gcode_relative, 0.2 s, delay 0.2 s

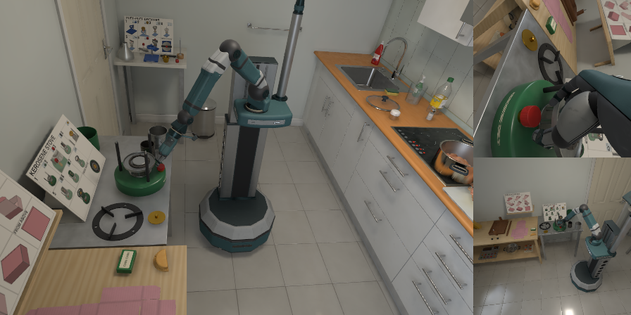R 388 -505 122, -19 -35 -92, 88 -48 0, 31, tips 15 15 124, 15 78 126, 7 43 74. Base. Camera 1567 -424 1070, -77 18 -61, 15 98 10

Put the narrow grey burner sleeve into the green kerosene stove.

G91 G1 X0.0 Y0.0 Z0.0 A0.0 B-0.1 C0.2 S30.9
